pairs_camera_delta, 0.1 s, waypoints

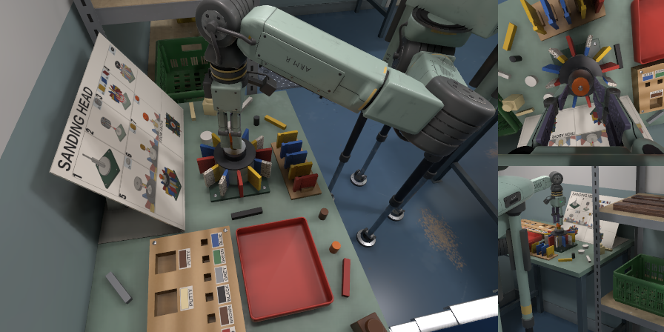R -35 -75 602, 0 61 79, -11 79 -60, 44. Base. Camera 1392, 0 -61 -79

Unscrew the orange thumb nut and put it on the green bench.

position x=+0 y=+7 z=+9 rotation rx=+0.0 ry=-1.2 rz=-1.5 grip=-23 | base forward=+0 left=+0 turn_left=+0.0
